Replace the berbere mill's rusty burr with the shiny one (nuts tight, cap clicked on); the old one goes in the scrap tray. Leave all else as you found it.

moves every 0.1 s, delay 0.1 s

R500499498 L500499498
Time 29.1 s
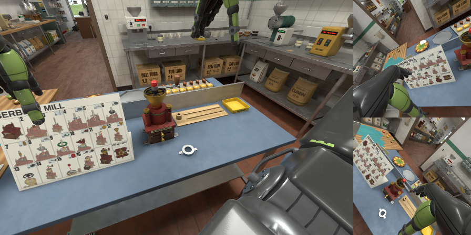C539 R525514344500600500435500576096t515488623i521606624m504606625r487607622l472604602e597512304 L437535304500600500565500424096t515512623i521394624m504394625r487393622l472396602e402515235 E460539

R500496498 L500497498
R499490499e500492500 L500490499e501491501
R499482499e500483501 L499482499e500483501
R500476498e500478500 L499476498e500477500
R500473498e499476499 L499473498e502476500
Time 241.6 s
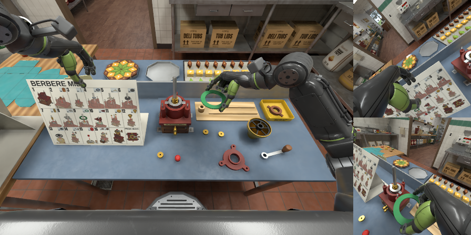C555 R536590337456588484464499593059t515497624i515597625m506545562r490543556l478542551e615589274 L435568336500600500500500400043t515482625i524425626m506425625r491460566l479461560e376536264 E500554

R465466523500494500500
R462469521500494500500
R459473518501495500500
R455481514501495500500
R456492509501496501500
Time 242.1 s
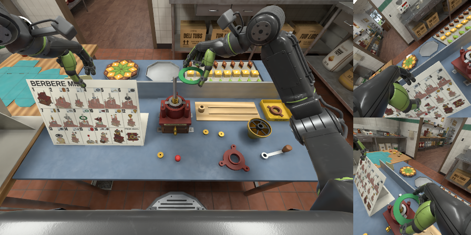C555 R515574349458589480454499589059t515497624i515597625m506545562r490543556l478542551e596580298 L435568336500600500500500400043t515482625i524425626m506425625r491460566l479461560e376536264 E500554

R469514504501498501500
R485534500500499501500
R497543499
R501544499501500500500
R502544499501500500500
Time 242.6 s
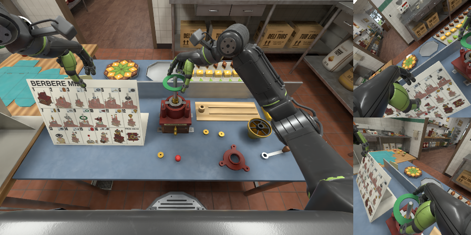C555 R504587351458588478451499587059t515497624i515597625m506545562r490543556l478542551e586584301 L435568336500600500500500400043t515482625i524425626m506425625r491460566l479461560e376536264 E500554

R501542498
R500537499
R501530499
R501517499
hold
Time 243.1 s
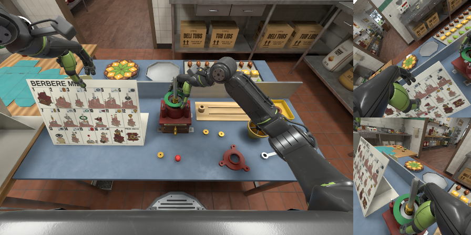C555 R503608350459588478450499587059t515497624i515597625m506545562r490543556l478542551e588595293 L435568336500600500500500400043t515482625i524425626m506425625r491460566l479461560e376536264 E500554

hold
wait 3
R502498499
hold
R502498499
hold
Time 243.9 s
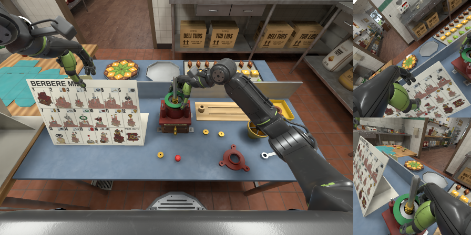C555 R504608351458588478450498587059t515497624i515597625m506545562r490543556l478542551e588595293 L435568336500600500500500400043t515482625i524425626m506425625r491460566l479461560e376536264 E500554

hold
R501505499501500501500
R501510498502500502500
R501509499
R501503500
R501501499
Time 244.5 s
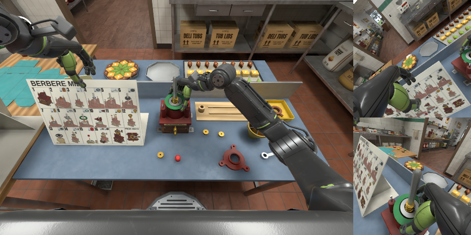C555 R503611351457588480451496587059t515497624i515597625m506545562r490543556l478542551e588597291 L435568336500600500500500400043t515482625i524425626m506425625r491460566l479461560e376536264 E500554

hold
R500501498
hold
R501501498
R502502498
hold
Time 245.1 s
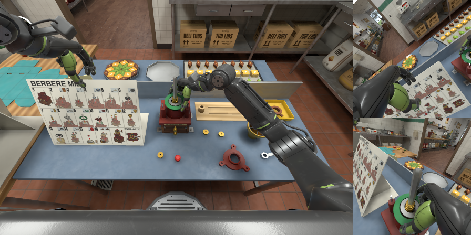C555 R503611351457588480451496587059t515497624i515598625m506545562r490543556l478542551e588598291 L435568336500600500500500400043t515482625i524425626m506425625r491460566l479461560e376536264 E500554

R502502498
R502504499
R501505499
R500502499
R500503499
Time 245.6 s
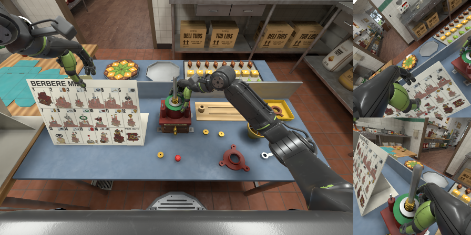C555 R504613351457588480451496587059t515498624i515598625m506545562r490543556l478542551e589598290 L435568336500600500500500400043t515482625i524425626m506425625r491460566l479461560e376536264 E500554

hold
hold
R501498498
R501493498
R500489499
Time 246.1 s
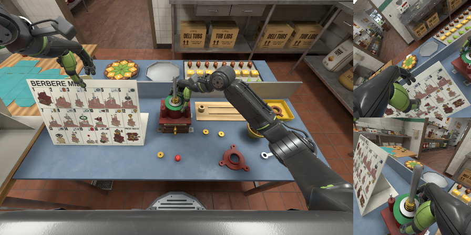C555 R504612351457588480451496587059t515498624i515598625m506545562r490543556l478542551e588598290 L435568336500600500500500400043t515482625i524425626m506425625r491460566l479461560e376536264 E500554

R500487499
R501491498
hold
hold
hold
hold
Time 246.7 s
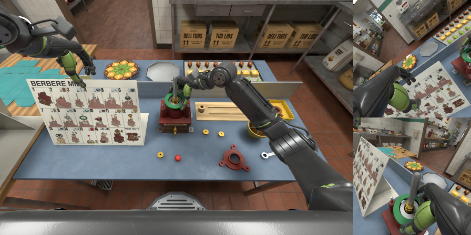C555 R504609350457588480451496587059t515497624i515598625m506545562r490543556l478542551e588597291 L435568336500600500500500400043t515482625i524425626m506425625r491460566l479461560e376536264 E500554

R501500500
R500501501
R500502501500500499500
R501501501
R501500500
R500500498t499513501
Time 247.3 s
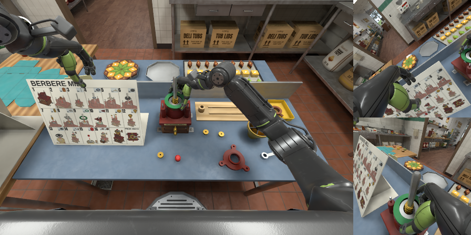C555 R504610351458588479451497587059t515497624i515598625m506545562r490543556l478542551e588596292 L435568336500600500500500400043t515482625i524425626m506425625r491460566l479461560e376536264 E500554

R500500497
R501500497
R502500498
R503500498
R503500499
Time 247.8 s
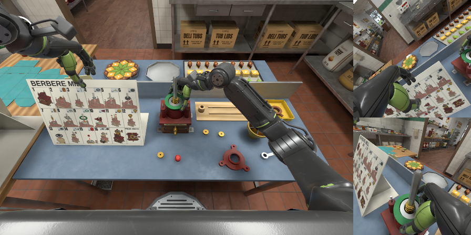C555 R503610351458588479451497587059t514498624i515598625m506545562r490543556l478542551e588597291 L435568336500600500500500400043t515482625i524425626m506425625r491460566l479461560e376536264 E500554

R502500500
R501501500
R500502500
R500503499
R501503499
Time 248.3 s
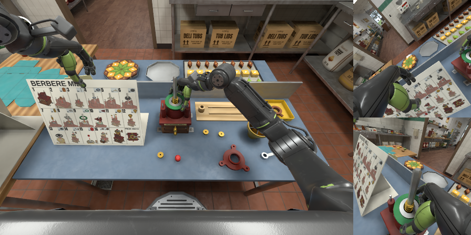C555 R504611351458588479451497587059t514497624i515598625m506545562r490543556l478542551e588597291 L435568336500600500500500400043t515482625i524425626m506425625r491460566l479461560e376536264 E500554

R501502499
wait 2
Rt500507501i500493501
Rt500501500i500500501
Rt500498500i500502500
Rt500496500i500504499
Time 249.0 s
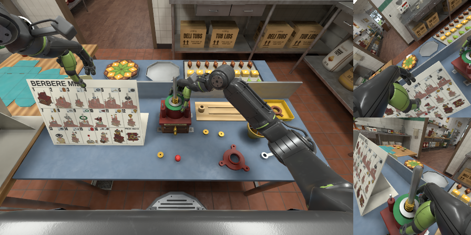C555 R504612351458588479451497587060t515496624i515598626m506545562r490543556l478542551e588598291 L435568336500600500500500400043t515482625i524425626m506425625r491460566l479461560e376536264 E500554

Rt500491499i500507498m500499503r500499502l500499501
Rt500492498i500509497m500499506r500500504l500500503
Rt500496499r500499504l500499503
Ri500503499m500500506r500497504l501498506
Rm500500506r500497504
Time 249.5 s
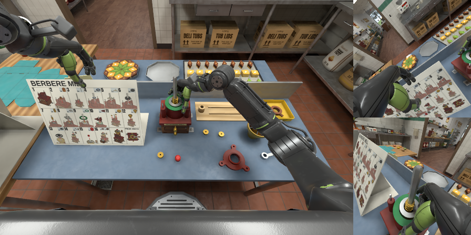C555 R504612351458588479451497587072t515487622i515604624m506544567r490543559l478541554e588598291 L435568336500600500500500400043t515482625i524425626m506425625r491460566l479461560e376536264 E500554

Rr500499503l500500503
Rm500500503r500500502l500500502
Rr500500502
Rr500500502
Rm500500501r500500502l501500501
hold
Rr500500501
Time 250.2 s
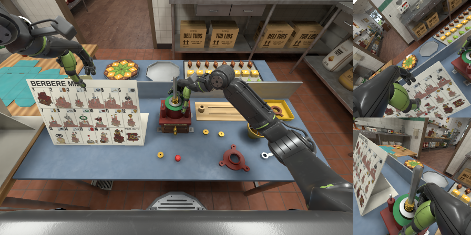C555 R504612351458588479451497587072t515487623i515606624m506544574r490540566l479539560e588598291 L435568336500600500500500400043t515482625i524425626m506425625r491460566l479461560e376536264 E500554

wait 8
R501494499
R501485498
R501477498
R501472498
R501475498
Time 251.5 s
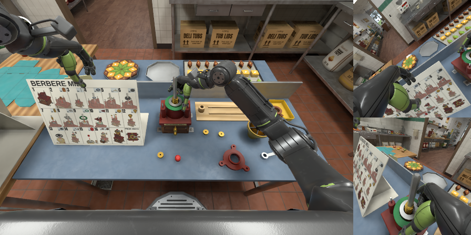C555 R504607351458588480451496587072t515487623i515606624m506544574r490540566l479539560e588596292 L435568336500600500500500400043t515482625i524425626m506425625r491460566l479461560e376536264 E500554

hold
R501497499
hold
hold
R511486502500504501500t500516502i500489502
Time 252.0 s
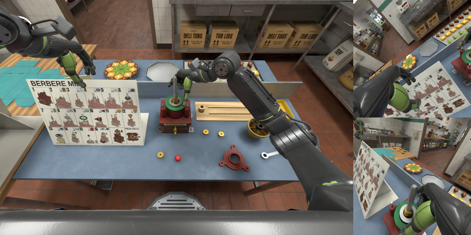C555 R504601351458588479451497587072t515487623i515606624m506544574r490540566l479539560e588593294 L435568336500600500500500400043t515482625i524425626m506425625r491460566l479461560e376536264 E500554

R524476505500508501500t500517500
R538488501500510501500t500515498i500488501
R547508494499512501500t500509492i500489493
R548521486499514500500i500489490
R545526480499515500500t500503495
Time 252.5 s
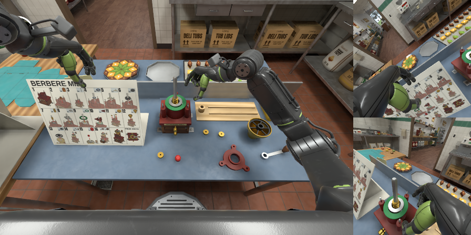C555 R521599351454588487467497594043t515507620i515587623m506544574r490540566l479539560e598592289 L435568336500600500500500400043t515482625i524425626m506425625r491460566l479461560e376536264 E500554

R541527475499516501500t500505492i500497492
R538527472499516501500t500503498i500500501
R536528469499517500500t500506497i500496500m500500498r500500499l500500498
R534528466499517500500t500501499i500499500m500499500r500500501l500499500
R532527463499517501500t500504498i500496497m500500499r500500499l500500499
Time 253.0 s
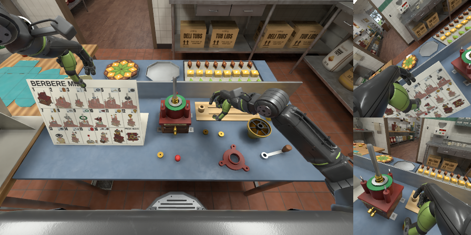C555 R542614337451587501498498600034t515513613i515581616m506544573r490540565l479539559e616597262 L435568336500600500500500400043t515482625i524425626m506425625r491460566l479461560e376536264 E500554

R530527462499517501500t500505498i500495497m500500497r500500497l500500498
R528527461499516500500t501506498i501494498m500500497r500500497l501500497
R526527459499515500500t500498500i500502500m500500501r500500501l500500501
R524528458499514500500t500499500i500501500m500500501r500500501l500500501
R523529459499513500500t499494500i499505499m500500503r500500502l500500502
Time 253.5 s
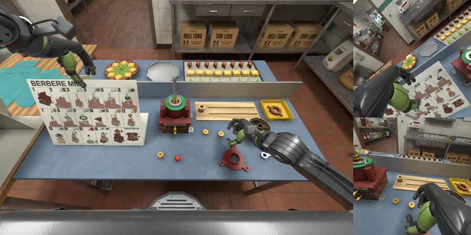C554 R557629317452586515528499596028t516517611i516577613m506544572r490540564l479539558e625592232 L435568336500600500500500400043t515482625i524425626m506425625r491460566l479461560e376536265 E500554

R519531463499511500500t500497499r500500501l500500501
R515530469499509500500t500497499
R508519482l500500501
R503507494500502499500e497500493
Re501500501
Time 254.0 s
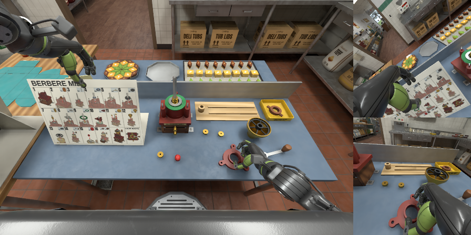C554 R565641303454586522542500591034t515513610i515581612m506544574r490540566l479539559e621590208 L435568336500600500500500400043t515482625i524425626m506425625r491460566l479461560e376536265 E500554

R500500500499500500500
hold
hold
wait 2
R500500501
R499500501
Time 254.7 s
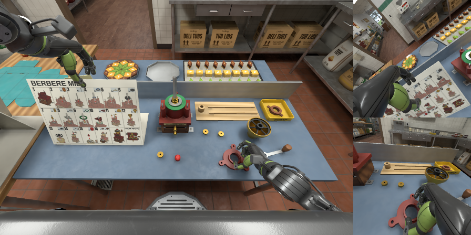C554 R565641302455587521543500590034t515513610i515581612m506544574r490540566l479539560e621590208 L435567336500600500500500400043t515482625i524425626m506425625r491460566l479461560e376536265 E500554

hold
hold
hold
R502511499500501500500
R503522498
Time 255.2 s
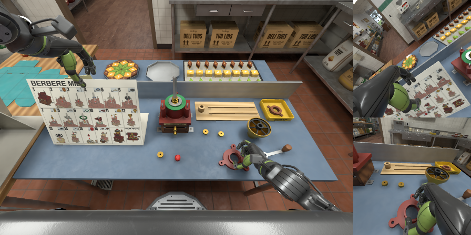C554 R565642303455587521543500590034t515513610i515581612m506544574r490540566l479539560e621590209 L435567336500600500500500400043t515482625i524425626m506425625r491460566l479461560e376536265 E500554

R502521498501501500500
R500514498
R500507499
R500503499
R500503499499500500500
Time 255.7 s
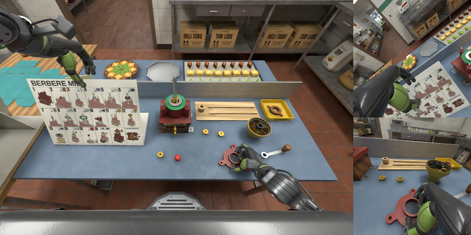C554 R565650302455586523544499590034t516513610i515581611m506544574r490540566l479539560e617594206 L435567336500600500500500400043t515482625i524425626m506425625r491460566l479461560e376536265 E500554

hold
Rt499499501
Rt500504497i501495497
R501502499
Rt500504497
Rt500501500i500499500
Rt500505500i501495499m500500499r500501498l500500498
Rt500510499i501490498m500500497r500500497l501500497
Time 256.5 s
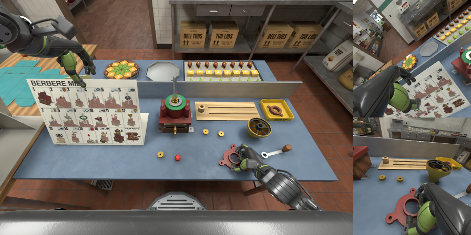C554 R566650302455587522544499590030t516516608i516579609m506544573r490540565l479539559e617594206 L435567336500600500500500400043t515482625i524425626m506425625r491460566l479461560e376536265 E500554

Rt501512498i502488497
Rm500500497r500500497l501501497
Rm500500497r500500497
Rm500500497l500500498
Rm500500497r500500497l500500498
R500498500
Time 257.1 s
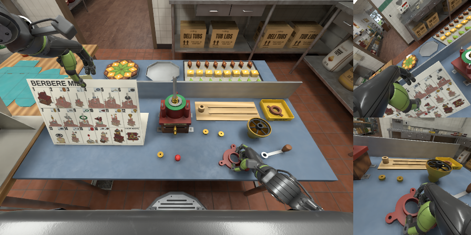C554 R565650302455587522544500590028t516517608i516578609m506544568r490540561l479540555e617594206 L435567336500600500500500400043t515482625i524425626m506425625r491460566l479461560e376536265 E500554

R500492500m500500497r500501497l500501498
R500483501
R499473506
R496465513m500501498r499501499l500501498
R491462525500499500500e513500535
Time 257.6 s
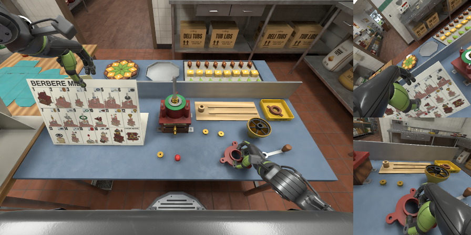C554 R565642304455587522544500590028t516517608i516577609m506544565r490541557l479541552e619592207 L435567336500600500500500400043t515482625i524425626m506425625r491460566l479461560e376536265 E500554

R487462534e510507548
R485462538500498500500r500501499
R484462538
R484461537500498500500
R483460536501498500500
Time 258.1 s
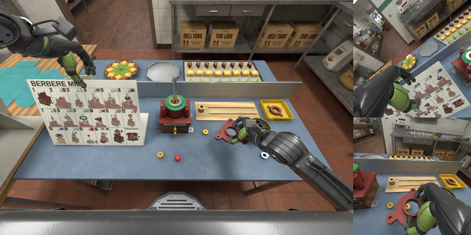C555 R557623322455587520542500591029t516517608i516577609m506545563r490542556l478541551e621597232 L435568336500600500500500400043t515482625i524425626m506425625r491460566l479461560e376536265 E500554

R481459535501498500500
R480459534501498500500
R480458533501497500500
R480458531
R479457529500498500500
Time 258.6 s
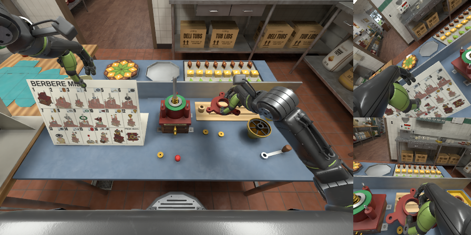C555 R547602341454587519538500593029t516517608i516577609m506545563r490542556l478541551e611601263 L435568336500600500500500400043t515482625i524425626m506425625r491460566l479461560e376536264 E500554

R478456527500498500500
R477455525501498500500
R476455523501498500500
R475455520501497501500e474471539
R474455517e474466536
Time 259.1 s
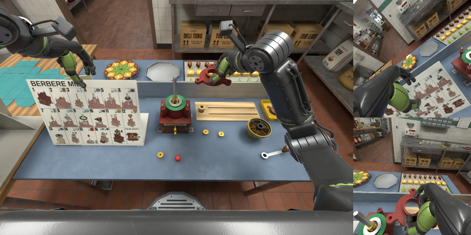C555 R534579355453587517534500594029t516517608i516577609m506545563r490542556l478541551e596591291 L435568336500600500500500400043t515482625i524425626m506425625r491460566l479461560e376536264 E500554

R473454513500498500500e471466533
R470454509500498500500
R467456503501498500500e472462524
R464461496501498500500e484456518
R463476486501498500500e494461511
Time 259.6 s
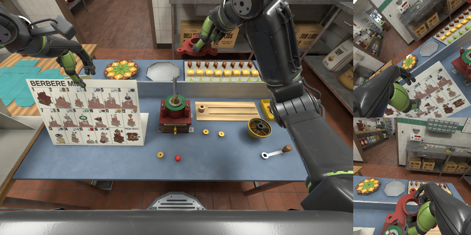C555 R517555361453587515530500595029t516517608i516577609m506545563r490542556l478541551e581572307 L435568336500600500500500400043t515482625i524425626m506425625r491460566l479461560e376536264 E500554

R464495478e498471506
R474520477500499501500e503494500
R485539481500498501500e506518495
R493550488e508532491
R498551494500498500500e509533489
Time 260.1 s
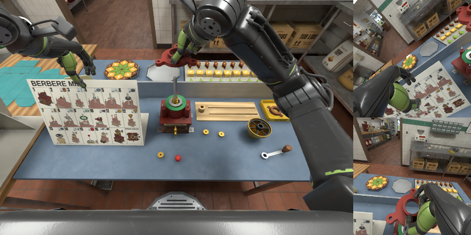C555 R502563351452587514527499596029t516517608i516577609m506545563r490542556l478541551e581564310 L435568336500600500500500400043t515482625i524425626m506425625r491460566l479461560e376536264 E500554

R500548497e509530488
R501546498e508527488
R501544498e508525487
R501543498e504529485
R502538499
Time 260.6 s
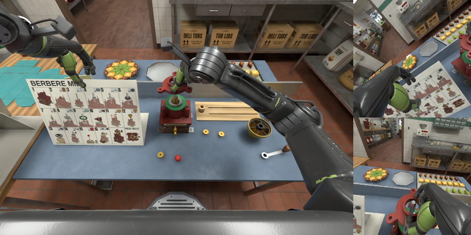C555 R501590350452587513526499597029t516517608i516577609m506545563r490542556l478541551e585580303 L435568336500600500500500400043t515482625i524425626m506425625r491460566l479461560e376536264 E500554

R502532499
R501518499
hold
R501498499
hold
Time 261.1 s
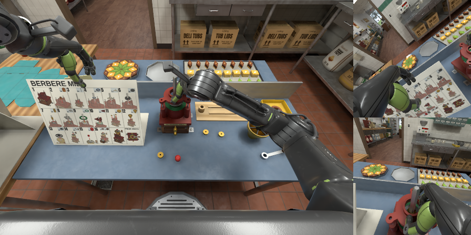C555 R502601351452587513526499597029t516517608i516577609m506545563r490542556l478541551e587588298 L435568336500600500500500400043t515482625i524425626m506425625r491460566l479461560e376536264 E500554

hold
hold
R502498498
R502497498
hold
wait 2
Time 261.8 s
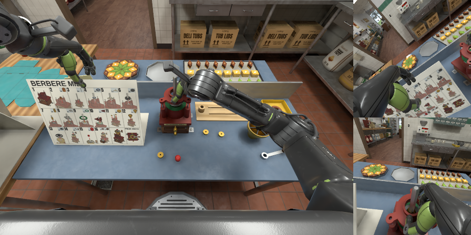C555 R502601350452587513526500597029t516517608i516577609m506545563r490542556l478541551e587588298 L435568336500600500500500400043t515482625i524425626m506425625r491460566l479461560e376536264 E500554

R501501499499500501500t502511498m500500499r500501500
R501503500499500502500
R501503500
R501503499500500501500
R501502499
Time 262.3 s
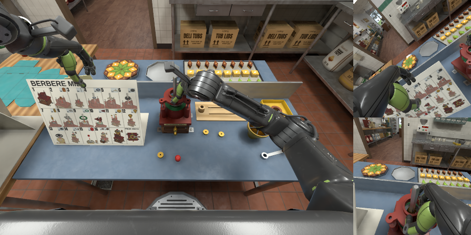C555 R502603351451586512526501597029t517517608i516577609m506545562r490543556l478541551e587589297 L435568336500600500500500400043t515482625i524425626m506425625r491460566l479461560e376536264 E500554

R502501499
R501500499
hold
hold
R501499498
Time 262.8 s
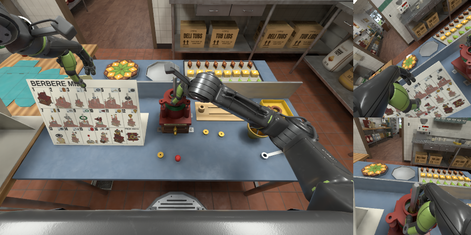C555 R502604351450586512526501597029t517517608i516577609m506545562r490543556l478541551e587590297 L435568336500600500500500400043t515482625i524425626m506425625r491460566l479461560e376536264 E500554

hold
R502499498
hold
R502499499
R502499500
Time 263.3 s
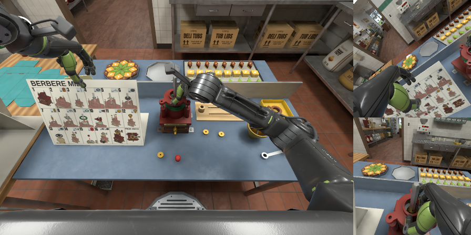C555 R502604350450586512526501597029t517517608i516578609m506545562r490543556l478541551e587590297 L435568336500600500500500400043t515482625i524425626m506425625r491460566l479461560e376536264 E500554

R502500500
R501501499
R500501498
R500500498
hold
